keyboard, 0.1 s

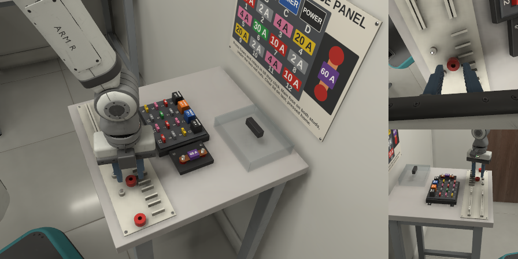R -109 587 416, 0 100 0, 97 0 22, 33. Camera 626, 4 73 68, 100 -5 0

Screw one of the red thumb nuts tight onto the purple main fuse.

> d1 f5 x22
